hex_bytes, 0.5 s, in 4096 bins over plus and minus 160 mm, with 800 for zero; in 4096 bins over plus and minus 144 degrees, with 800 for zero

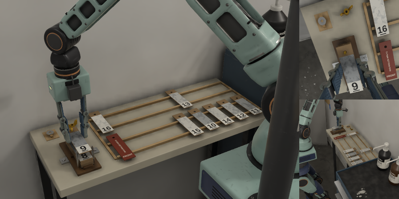R -209 660 930, 1 100 0, 88 -1 47, 35. Base. Camera 738, 0 51 86, 100 1 0

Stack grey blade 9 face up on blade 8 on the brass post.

8008038BD800800800CF6800800800
